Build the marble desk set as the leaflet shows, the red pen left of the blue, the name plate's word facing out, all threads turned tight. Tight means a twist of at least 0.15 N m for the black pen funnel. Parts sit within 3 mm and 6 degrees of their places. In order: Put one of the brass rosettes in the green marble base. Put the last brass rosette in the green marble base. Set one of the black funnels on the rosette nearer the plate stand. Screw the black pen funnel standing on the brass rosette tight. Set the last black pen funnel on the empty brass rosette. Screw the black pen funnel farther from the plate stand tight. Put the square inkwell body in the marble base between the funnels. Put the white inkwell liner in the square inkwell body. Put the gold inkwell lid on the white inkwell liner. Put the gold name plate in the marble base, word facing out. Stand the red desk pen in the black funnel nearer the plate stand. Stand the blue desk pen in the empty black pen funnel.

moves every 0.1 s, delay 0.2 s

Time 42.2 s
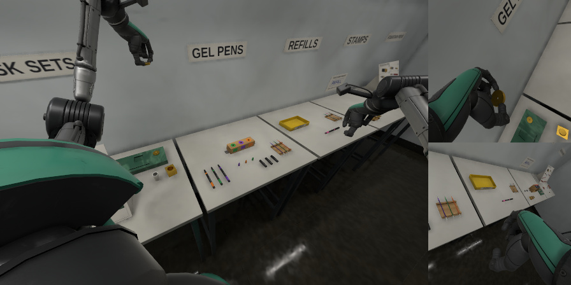C539 R621577360501600500550500587026t516519607i516576608m506543575r490540566l478539560e580543261 L436527399501600500487500401018t517477607i517431608m506456564r490458558l478459552e418543323 E535538

L495473493511489486500
L494469492513487483500
L491469492514485482500
L487473493513483483500
L476483495511480486500
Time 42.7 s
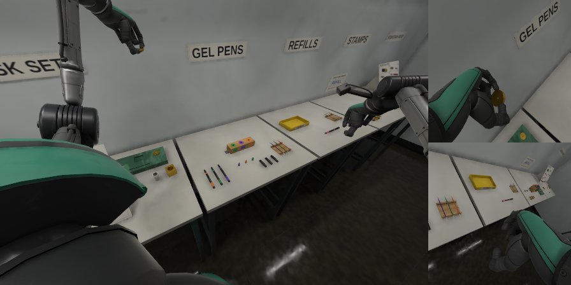C539 R621577360501600500550500587026t516519607i516576608m506543575r490540566l478539560e580543261 L434514397522595520508519402018t517477607i517431608m506456564r490458558l478459552e415545321 E535538

L465493496507477488500
L454505499502476491500
L447515500498476495500
L445521501495476497500
L446524501494476497500
